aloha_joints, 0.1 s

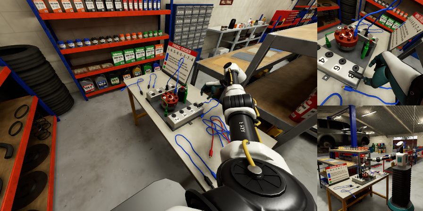R joints 58 57 30 66 -85 -46, 448 -657 155, -2 27 -96, 100 9 0, 23, tips 15 20 125, 15 73 125, 6 44 74, -10 40 66, -21 39 59. Torso joints 365. Base. Head -30 42. Camera 77 -49 651, 62 -37 -69, -50 -87 1
[1.012, 0.991, 0.518, 1.145, -1.487, -0.799, 0.24, 0.015, 0.020, 0.125, 0.015, 0.073, 0.125, 0.006, 0.044, 0.074, -0.010, 0.040, 0.066, -0.021, 0.039, 0.059, 0.365, 0.000, 0.000, 0.000, -0.523, 0.735]

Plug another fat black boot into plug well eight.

[1.019, 0.983, 0.492, 1.132, -1.480, -0.826, 0.24, 0.015, 0.020, 0.124, 0.015, 0.073, 0.125, 0.006, 0.044, 0.074, -0.010, 0.040, 0.066, -0.021, 0.039, 0.059, 0.364, 0.000, 0.000, 0.000, -0.522, 0.735]
